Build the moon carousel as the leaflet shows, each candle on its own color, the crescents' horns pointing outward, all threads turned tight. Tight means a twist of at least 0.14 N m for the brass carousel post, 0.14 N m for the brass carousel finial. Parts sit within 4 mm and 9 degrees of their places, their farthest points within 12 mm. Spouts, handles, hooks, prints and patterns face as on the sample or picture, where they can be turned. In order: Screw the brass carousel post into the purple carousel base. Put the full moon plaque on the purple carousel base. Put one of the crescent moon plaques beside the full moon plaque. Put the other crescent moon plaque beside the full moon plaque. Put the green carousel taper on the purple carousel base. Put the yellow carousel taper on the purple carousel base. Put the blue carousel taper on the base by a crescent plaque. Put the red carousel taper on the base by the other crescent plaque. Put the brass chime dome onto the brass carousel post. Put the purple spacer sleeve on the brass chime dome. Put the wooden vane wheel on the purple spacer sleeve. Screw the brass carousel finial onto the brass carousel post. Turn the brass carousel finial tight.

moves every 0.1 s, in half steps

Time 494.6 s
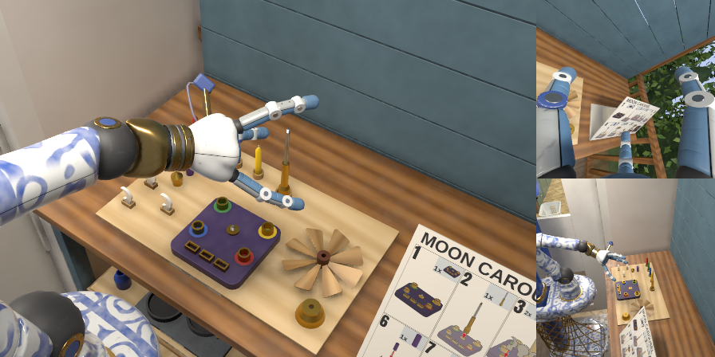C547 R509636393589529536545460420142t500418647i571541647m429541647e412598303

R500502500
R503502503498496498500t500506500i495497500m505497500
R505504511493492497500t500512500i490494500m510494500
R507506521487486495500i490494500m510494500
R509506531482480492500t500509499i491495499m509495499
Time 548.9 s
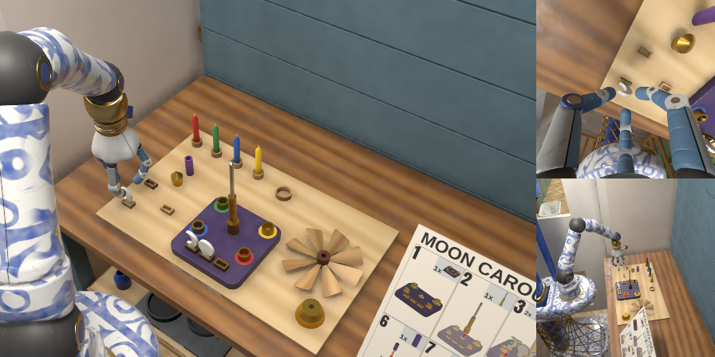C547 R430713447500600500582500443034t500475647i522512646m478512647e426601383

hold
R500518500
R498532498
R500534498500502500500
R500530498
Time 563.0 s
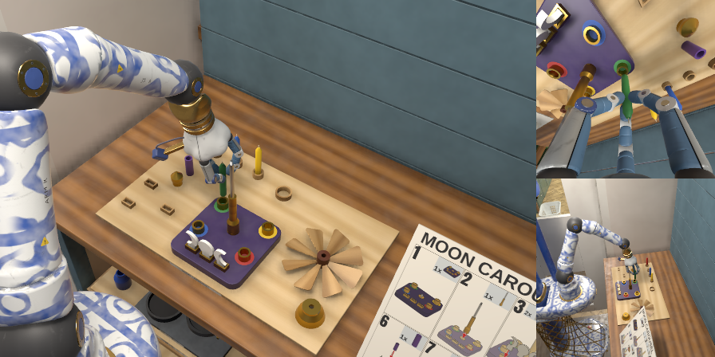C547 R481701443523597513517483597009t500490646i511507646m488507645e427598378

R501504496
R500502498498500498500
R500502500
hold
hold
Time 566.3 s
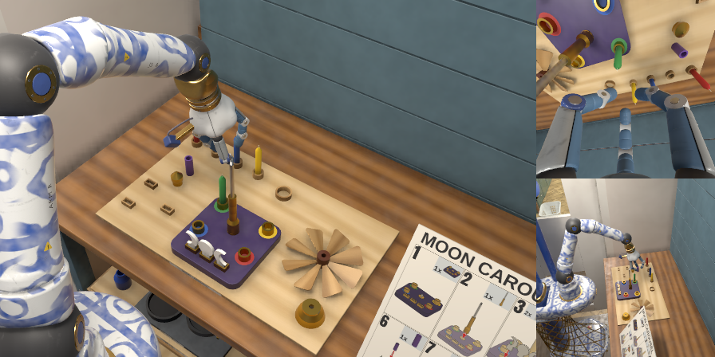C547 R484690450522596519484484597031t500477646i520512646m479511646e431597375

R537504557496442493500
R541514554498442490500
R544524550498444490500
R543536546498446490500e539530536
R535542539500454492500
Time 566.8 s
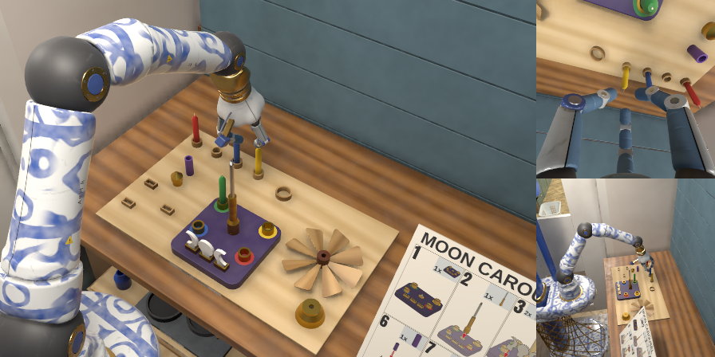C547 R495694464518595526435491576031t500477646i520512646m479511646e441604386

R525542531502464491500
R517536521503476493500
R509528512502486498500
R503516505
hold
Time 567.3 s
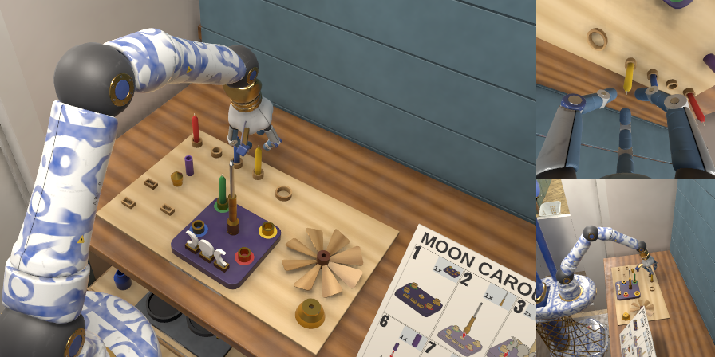C547 R499702470516594530421494561031t500477646i520512646m479511646e448609390

hold
hold
hold
R500516500
R500532500
R500542500
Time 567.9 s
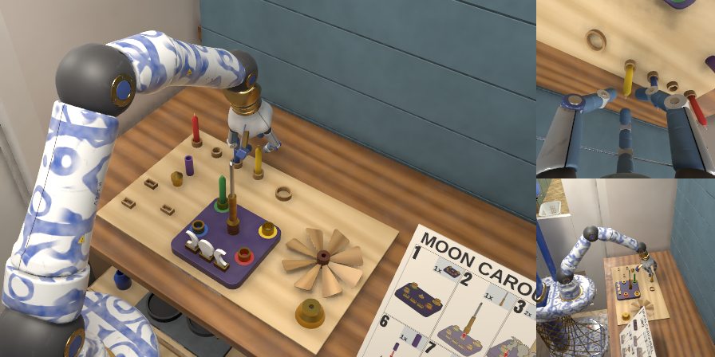C547 R499705470516594530421494561031t500477646i520512646m479511646e448610391

R500542500
R500536500
R500528500
R500516500
R500506500
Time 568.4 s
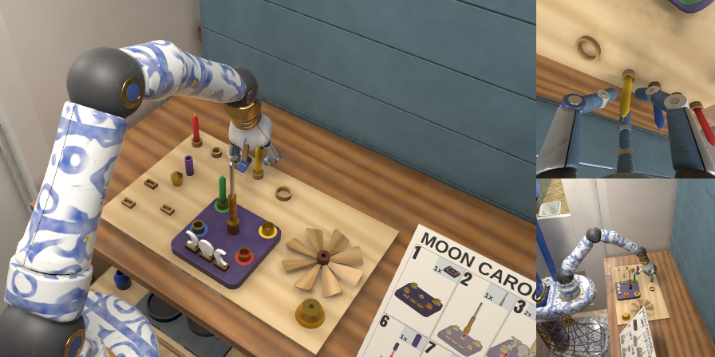C547 R499713470516594530421494561031t500477646i520512646m479511646e450612394

hold
hold
Rt500504500i497498500m504498500
hold
Rm504498500
Rt500504501i497498501m504498500
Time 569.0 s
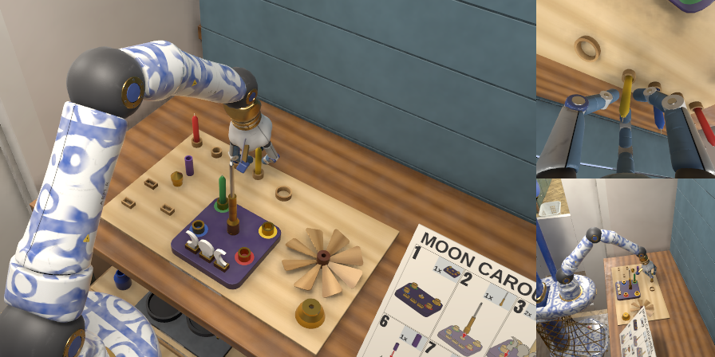C547 R499713470516594530421494561024t500481646i518511646m483510647e450612394

Rt500504501i497498501m504498500
Rt500504500i497498500m504498500
Rt500506500i495497500m505498500
Rt500506500i495497500m504498500
Rm505497500
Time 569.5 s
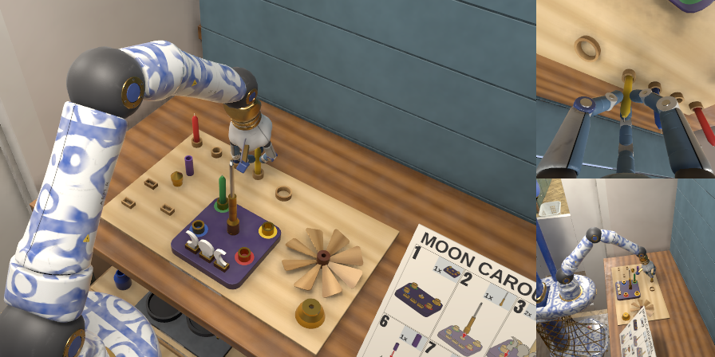C547 R499713470516594530421494561012t500487647i513508647m488508647e450612394

Rt500502499i498499499m502498499
Rt500506496i493495495m508495495
Rt500510494i487492492m513492491
Rt500513493i485491490m516491490
Rt500512494m514491491
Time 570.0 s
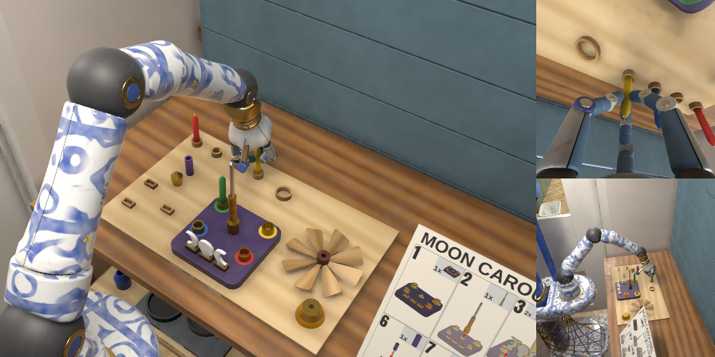C547 R499713470516594530421494561009t500488646i512507646m489506646e450612394

hold
Ri486492492
hold
hold
R500484500
R500464498
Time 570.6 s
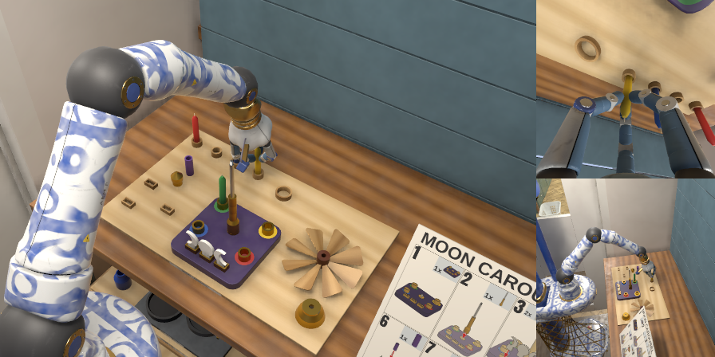C547 R499712470516594530421494561009t500488646i512507646m489506646e450612393

R503450485498496500500
R508446470496492501500
R515446446494490501500
R520452424494486501500
R523464411493484504500e502466444
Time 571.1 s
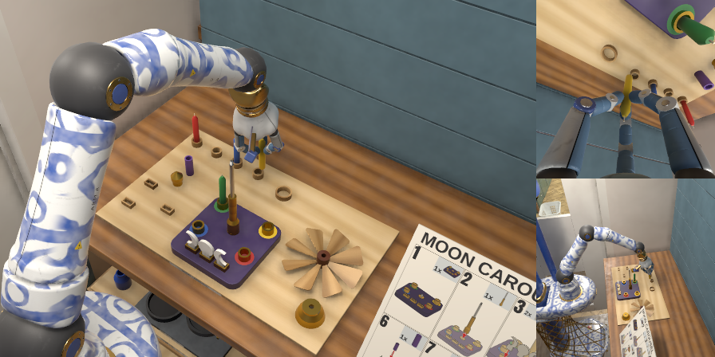C547 R501697459513595528417495555009t500488646i512507646m489506646e449603382

R522476405493484504500
R516494404493484504500
R509510402493486504500
R501524414
R497532431498496500500
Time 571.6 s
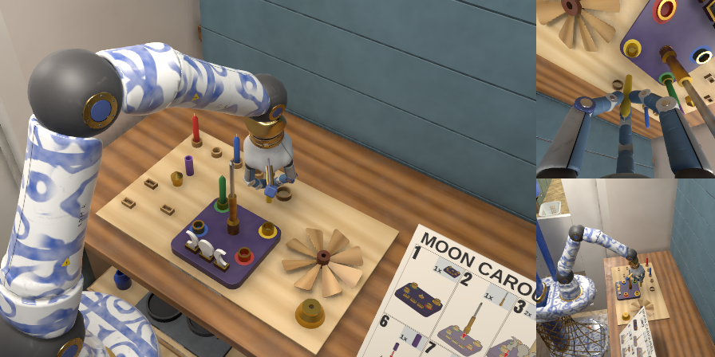C547 R505696433508597525411495544009t500488646i512507646m489506646e449597368

R498532453498498500500
R498526474
R499516488i486491492m514493492
hold
hold
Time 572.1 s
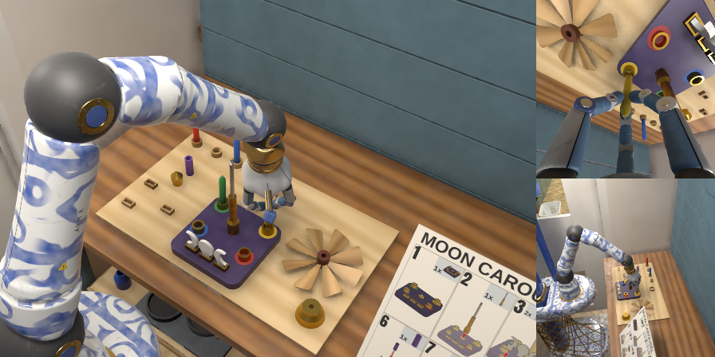C547 R505702426507597524410496544009t500489646i512507646m490507646e450596366

hold
hold
R500514500502500500500
R502524500504500499500
R502526500
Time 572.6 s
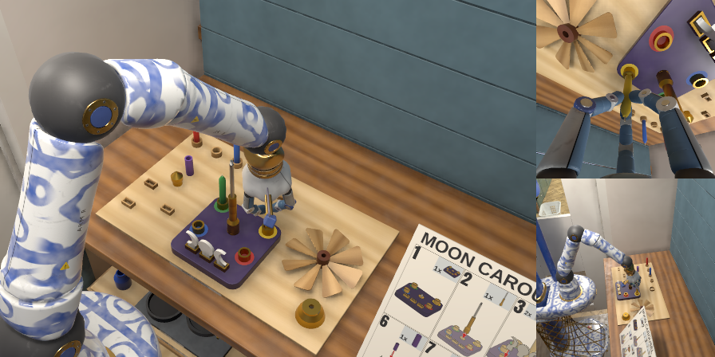C547 R505705426507596526410495544009t500489646i512507646m490507646e451596366

R500524500
R500522500
R500522500
R500526500
R500526500
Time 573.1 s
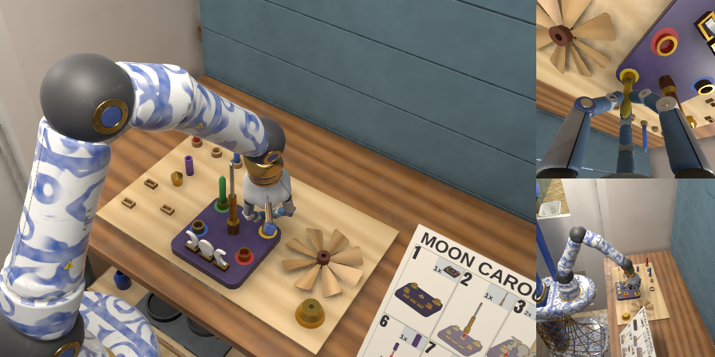C547 R505709426508596526410495544009t500489646i511507646m490507646e453598368

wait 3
R498516500
hold
Ri488490492m514492492
hold
hold
R500510500t500506498i494495497m507496497
R500502500t500499500i500500501m501500500
R500502500m499500500
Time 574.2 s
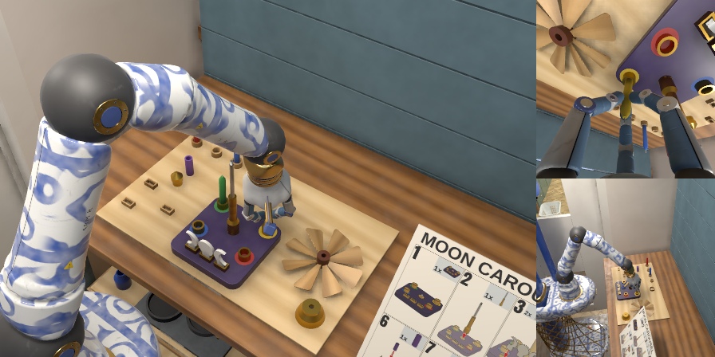C547 R505709426508596526410495544010t500488646i512508646m489507646e453598368

R500500500t500498500i501501500m499501500
R500484500t500498499i501501499m498501499
R500464500t500498499i502501499m498501499
R501440504t500491500i508504500m493504500
R505428511
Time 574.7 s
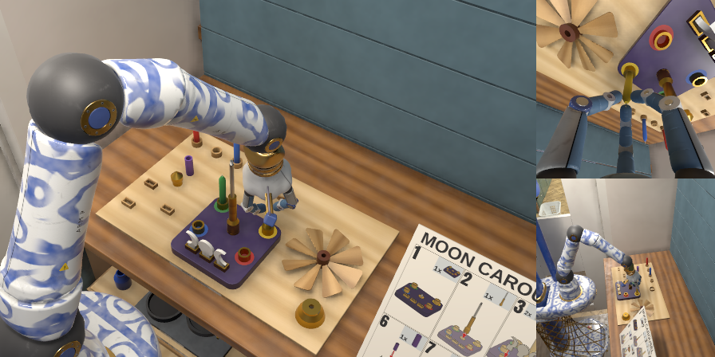C547 R505701426508596526410495544018t500484646i515510646m485509646e450596365

R507436529t500493501i505502501
R507454550500502500500m497501500
R504474573502506500500
R495490589502512502500t500499500
R481496597505520503500e496522554
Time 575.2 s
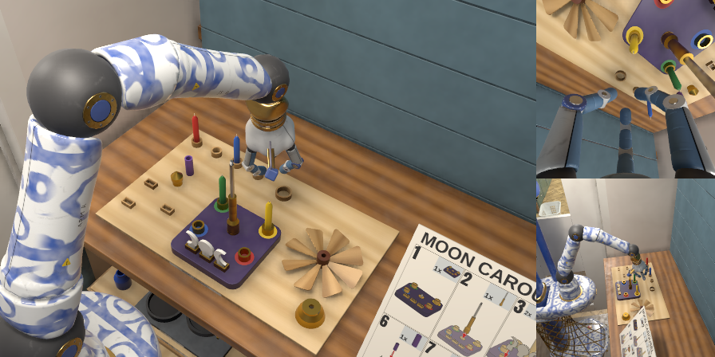C547 R506689442508596526412495548030t500477647i520512647m480511646e450598371

R466500596507526505500
R454508590509528504500i501500500
R449518585509530504500
R448528581509528504500
R451536574509524502500
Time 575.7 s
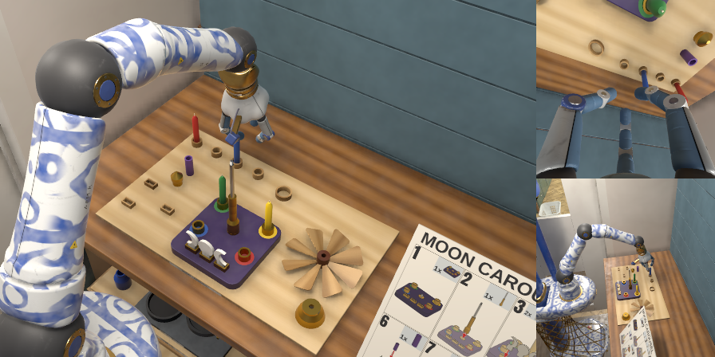C547 R493692467511595530428487568031t500477647i521512647m480511646e445604384

R463542562507520503500
R472542547505516503500
R482536531505510503500
R491528516
R495516507502502500500
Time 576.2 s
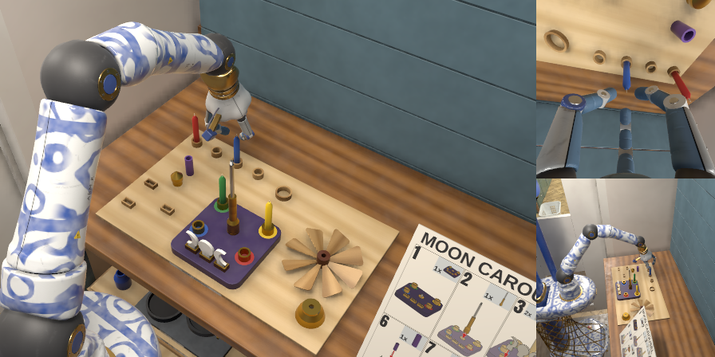C547 R487701478513594532438483576031t500477647i521512647m480511646e443610393

hold
R500502500500500500500
hold
hold
hold
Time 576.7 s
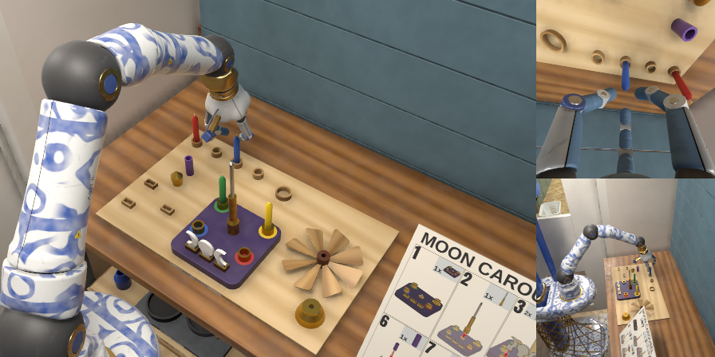C547 R486702479513594532438483577031t500477647i521512647m480511646e443610394

R500516498
R502532500
R502542500
R502544500
R500536500
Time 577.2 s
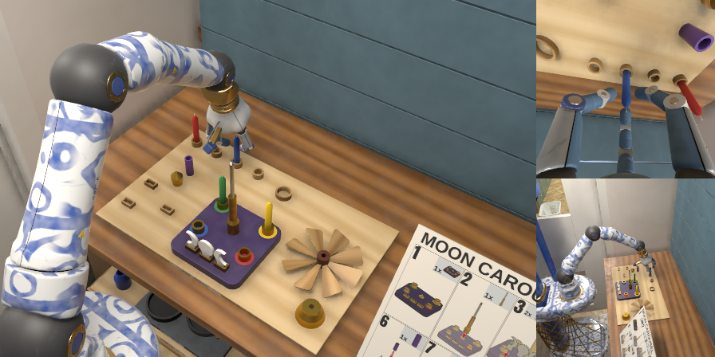C547 R487711479513594532438483577031t500477647i521512647m480511646e444613396

R500528498
R500518498
hold
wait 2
Rt500505500i495497500m504498500
hold
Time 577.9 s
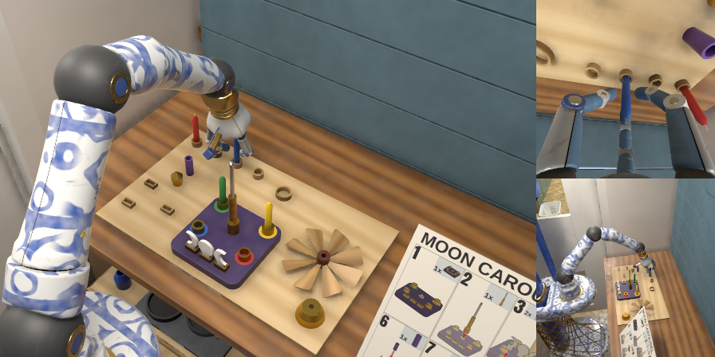C547 R487713479513594532438483577030t500477647i520511647m480511646e444614397

Rt500505500
Rt500505500i495497500m504498500
Rt500505500i495497500m504498500
Rt500505500i495497500m504498500
Rt500505500i495497500m504498500
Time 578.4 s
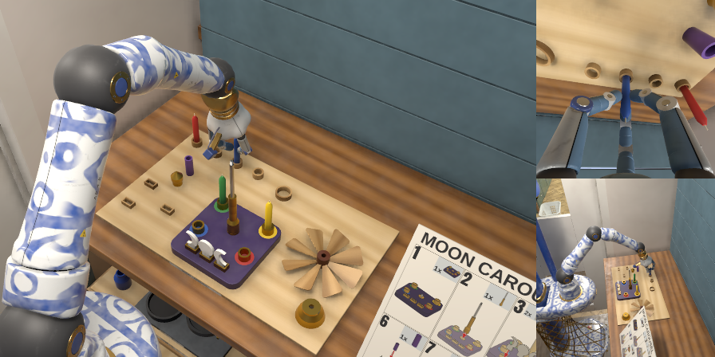C547 R487713479513594532438483577014t500486647i513507647m486508646e444614397

Rt500505500i495497499m504498500
Rt500502499i496498498m502499499
Rt500506496i491495494m508495495
Rt500510494i486491491m514492492
Rt500512494i484491490m515491491
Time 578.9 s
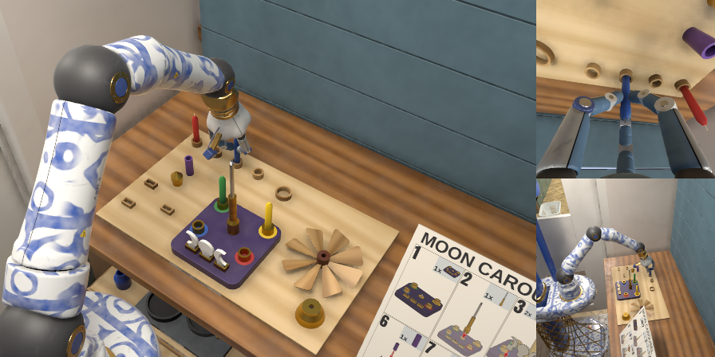C547 R487713479513594532438483577010t500487646i511506647m487507646e444614397

Ri485491491m514492492
hold
Rt500507496i490493494m509495495
hold
hold
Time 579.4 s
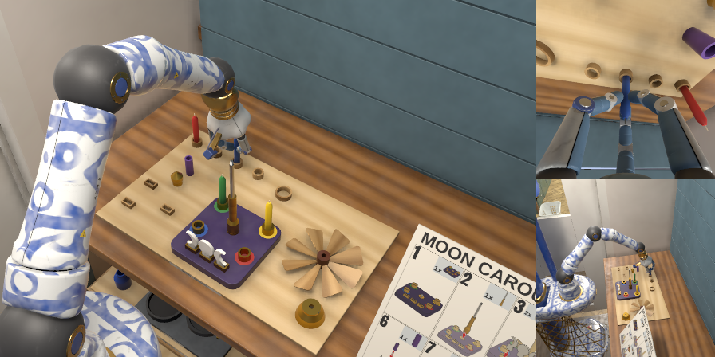C547 R487713479513594532438483577010t500487646i511506647m488507646e444614397

R500484500
R500464498
R495450487e483476479
R490446472498502500500
R480448447496502501500
